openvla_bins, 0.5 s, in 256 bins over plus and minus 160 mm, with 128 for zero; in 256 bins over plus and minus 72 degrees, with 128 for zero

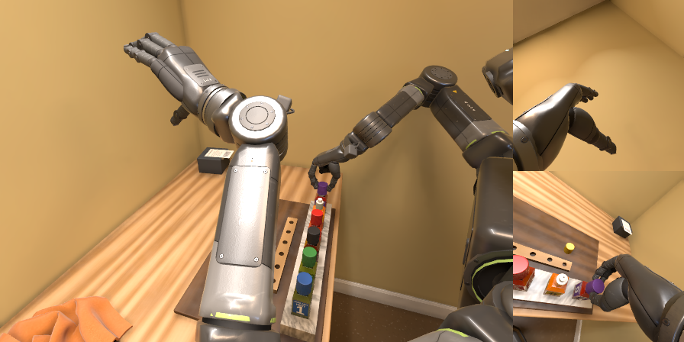R 204 45 791, 3 87 48, -82 -26 51, 22, tips 15 28 124, 24 65 125, 6 65 125, -10 43 56, -22 42 51. L -158 -143 437, -73 3 68, 29 92 28, 96, tips 15 12 123, 21 -106 124, 4 -106 125, -13 -107 122, -28 -104 102. Camera 574, -2 -87 -49

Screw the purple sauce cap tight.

127 129 128 131 224 182 19 128 128 128 128 128 128 128 128 128 128 128 128 128 128 128 128 128 127 128 128 128 255 128 128 128 128 128 128 128 128 128 128 128 128 128 128 128
